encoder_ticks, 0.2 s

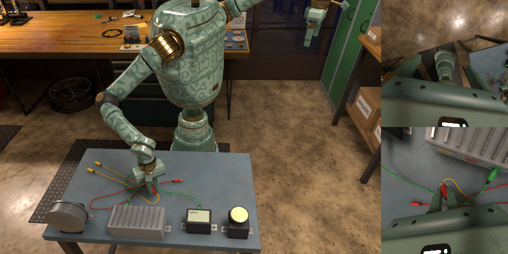R joints -41 45 39 106 81 -92 45, 210 -584 64, 13 -8 -99, -52 -86 0, 12. L joints 126 20 -106 70 161 -120 88, 511 133 477, 0 0 -100, 0 -100 0, 110. Torso joints 434. Base. Camera 723 -1021 937, -45 61 -65, 83 56 -4
1580,2559,2493,3249,2974,1001,2558,12,3487,2279,842,2839,3882,678,3050,110,434,0,0,2048

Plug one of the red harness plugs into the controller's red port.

1585,2556,2501,3226,2965,1001,2648,0,3487,2279,842,2839,3882,678,3050,110,434,0,0,2048
